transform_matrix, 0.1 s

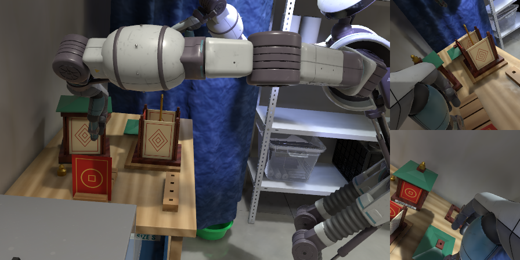R 730 44 1131, 0 0 -100, 95 32 0, 55, tips 21 20 153, 30 96 155, 6 96 155. L 752 610 1007, -1 -1 -100, -32 95 -1, 18, tips 21 -39 153, 29 -77 154, 5 -77 154. Base. Camera 232 1475 1410, 25 -90 -35, -95 -30 10
right matrix: -0.321 0.947 -0.003 0.730 0.947 0.321 -0.002 0.044 -0.001 -0.004 -1.000 1.131; gripper: 0.055; thumb: 0.021 0.020 0.153; index: 0.030 0.096 0.155; middle: 0.006 0.096 0.155
left matrix: -0.947 -0.322 -0.006 0.752 -0.322 0.947 -0.015 0.610 0.010 -0.012 -1.000 1.007; gripper: 0.018; thumb: 0.021 -0.039 0.153; index: 0.029 -0.077 0.154; middle: 0.005 -0.077 0.154
base: 0.000 0.000 0.000

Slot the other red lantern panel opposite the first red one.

right matrix: -0.322 0.947 -0.004 0.730 0.947 0.322 -0.002 0.044 0.000 -0.005 -1.000 1.131; thumb: 0.022 0.021 0.153
left matrix: -0.947 -0.322 -0.007 0.760 -0.322 0.947 0.001 0.642 0.006 0.003 -1.000 0.988
